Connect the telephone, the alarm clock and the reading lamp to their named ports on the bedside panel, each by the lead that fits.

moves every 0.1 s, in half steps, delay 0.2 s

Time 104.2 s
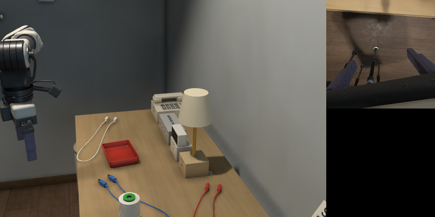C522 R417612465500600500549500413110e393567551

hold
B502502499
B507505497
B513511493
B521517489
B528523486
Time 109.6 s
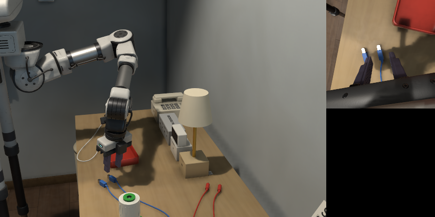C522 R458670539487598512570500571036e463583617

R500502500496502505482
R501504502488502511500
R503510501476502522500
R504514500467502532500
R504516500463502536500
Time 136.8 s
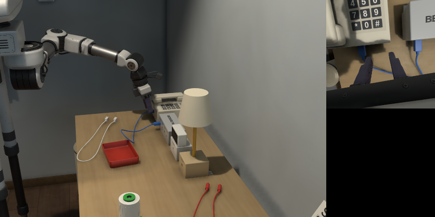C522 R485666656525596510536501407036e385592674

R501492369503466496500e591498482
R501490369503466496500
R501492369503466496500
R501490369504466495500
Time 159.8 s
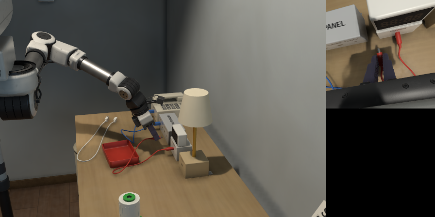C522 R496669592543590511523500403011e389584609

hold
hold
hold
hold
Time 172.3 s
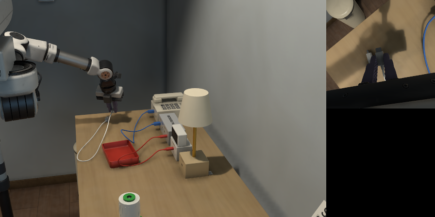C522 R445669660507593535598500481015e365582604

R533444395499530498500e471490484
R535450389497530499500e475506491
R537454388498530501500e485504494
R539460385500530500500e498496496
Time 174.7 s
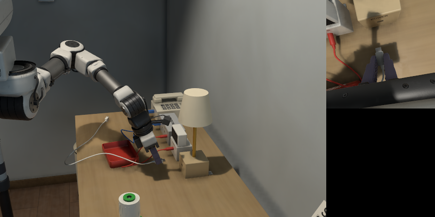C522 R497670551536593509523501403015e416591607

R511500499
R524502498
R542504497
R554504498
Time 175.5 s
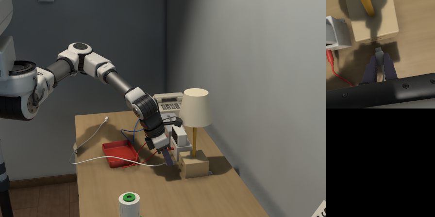C522 R508672550536593508523500403015e423592605

R509512500
hold
hold
hold
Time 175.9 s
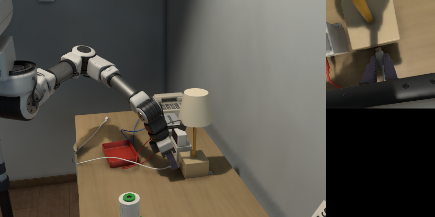C522 R511675550536593508523500403015e426595604

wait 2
R503500501
R506500503
R509500504
R511500503502500499500
R513502502
R515502503501500497500
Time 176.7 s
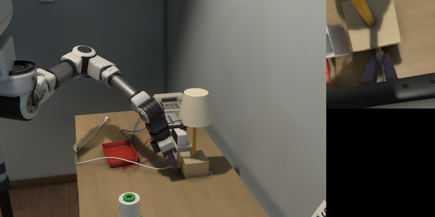C522 R512674550536593508523500403015e427595604

R518502504e503512501
R519502505500500496500
R522502506
R516502505
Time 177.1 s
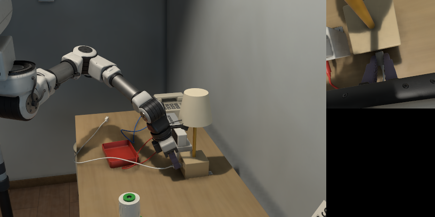C522 R513674550536593509523500403015e428595604

hold
hold
R505502502
R497502499
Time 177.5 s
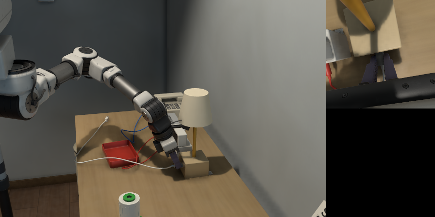C522 R514674551536593508523500403015e428596604

R495502498
hold
hold
R497502499501500502510
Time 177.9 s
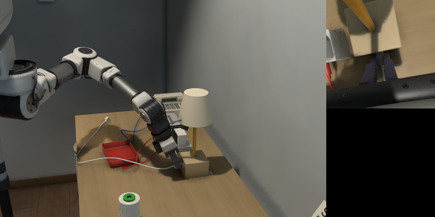C522 R514674551539592509523500403015e428596604

R497502499501500502509
hold
hold
R500500500
hold
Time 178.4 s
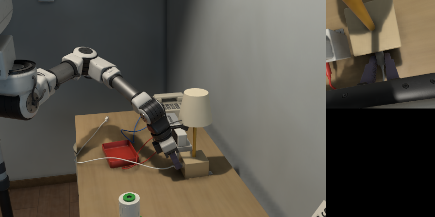C522 R514675551538592509523500403025e428596604

hold
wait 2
R495488498
R487474498500498500512
R475450496500494500500
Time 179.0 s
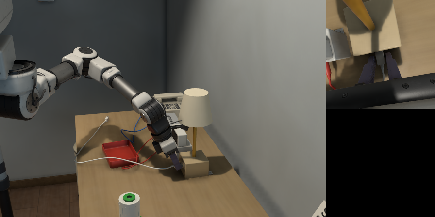C522 R514675551538592509523500403024e428596604

R461432496498490501500
R442424511497482504500
R424432535498472505500
R414458568498468505500e402470517
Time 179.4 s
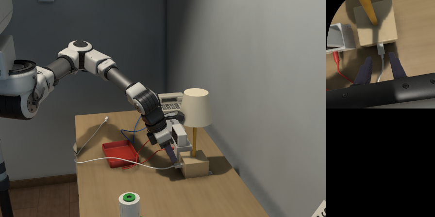C522 R508664550537592511527500404036e424590605

R414484593497468506500e383488519
R415500606497470506500e374498515
R417500610497470506500
R420500611496470505500
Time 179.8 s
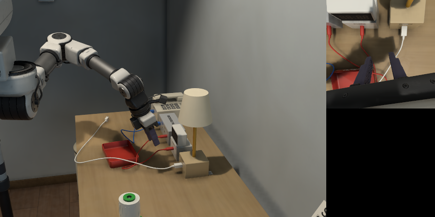C522 R491657564531594516547500412036e406584608

R425500612496468505500
R430502617496470505500
R435502618497470504500
R436500620497470504500
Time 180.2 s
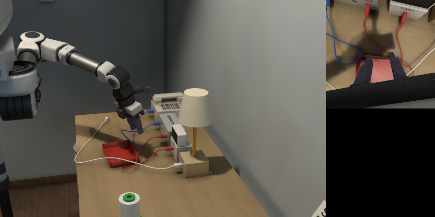C522 R475657586524595519565499424036e381583608

R439500621496470505500e440506483
R439500621496470505500e446510484
R440502620496470505500
R440500618496470505500
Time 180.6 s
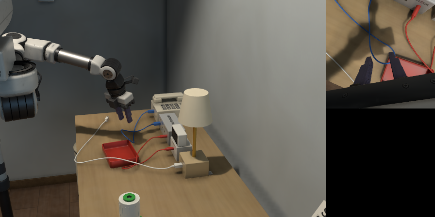C522 R464657607518596521577499436036e365583604

R440500618496470505500
R438500619496470502500
R440502618496470502500
R440512615497470504500
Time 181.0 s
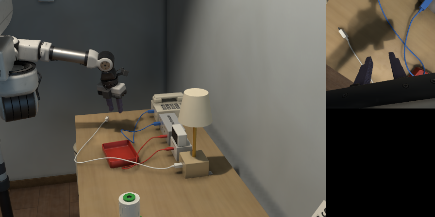C522 R450657634511597520590499456036e358584601

R445524608496470505500
R458546585497472504500
R472562557498476501500
R484558529498484501500
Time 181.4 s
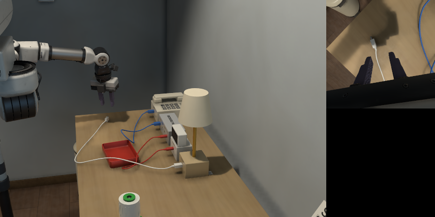C522 R440659654506598518596500473036e358587602

R491540516498490501500
hold
R499506503
hold
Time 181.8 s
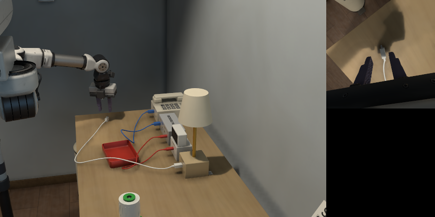C522 R436669663503599517599500486036e361593604

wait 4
R501500497
hold
hold
hold
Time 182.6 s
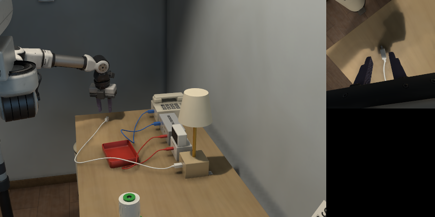C522 R435670663502599517599500486036e361594604

R502504499502500508483
R504508500502500517500
R509514500506500531500
R511518499506500544500
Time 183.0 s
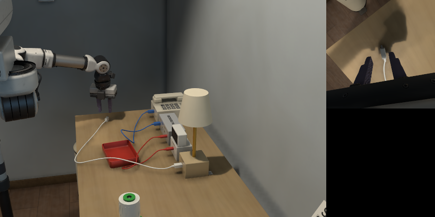C522 R436671663499598518599503486036e361593604

R512520498508500552500
R512522498508500548500
R507522501506500531500
R502522499503500514500
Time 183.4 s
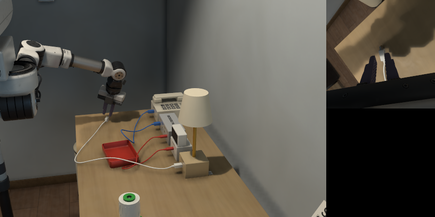C522 R438675662470593521594533487019e378591609

R498520501
R502516499
R500510500
R497506499
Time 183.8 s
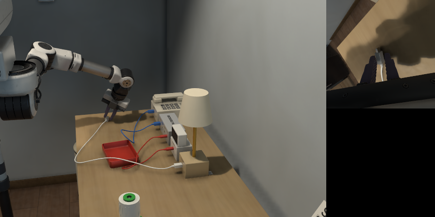C522 R438679663461589523590542488019e387593610

R491506500
R487506501
R485506502
R489508501
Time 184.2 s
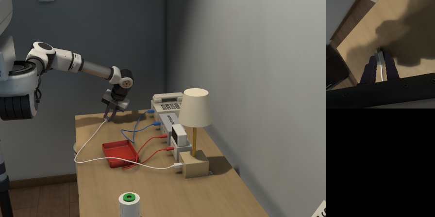C522 R437679663461589524590543488019e387593610

R491508500
R493508499499500498496
R491508500498500496500
R491508500498500492500
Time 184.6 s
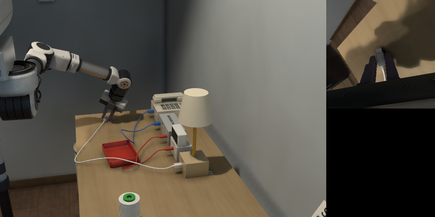C522 R436680663461589524590542488019e385593610

R493510499496500480500
R493512499494500469500e431518490
R496514500494500460497
R497514499492500456496
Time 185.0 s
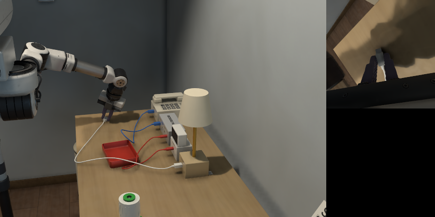C522 R435680663471593522594533487016e381593609

R497514499494500460508
R499516498494500469500
R500516500496500484500
R500516500497500495500
